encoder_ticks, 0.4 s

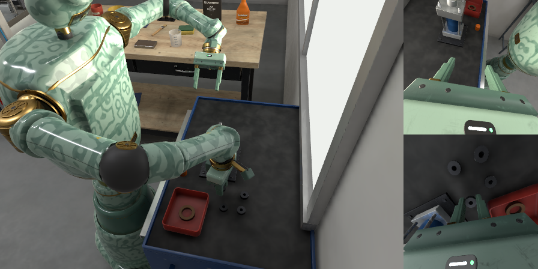R joints 103 22 -121 90 -101 74 -125, 482 -120 35, 0 0 -100, -22 -98 0, 24. L joints 70 80 -74 119 146 -68 133, 363 225 152, -1 -77 -64, -100 0 1, 70. Torso joints 419. Base. Camera 575 -636 795, -19 68 -71, 97 22 -5
3217,2303,670,3074,898,2888,629,24,2842,2953,1204,3403,3710,1273,3560,70,419,0,0,2048

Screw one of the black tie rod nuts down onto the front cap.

3335,2287,711,3083,968,2999,485,15,2842,2954,1204,3403,3710,1273,3560,70,419,0,0,2048
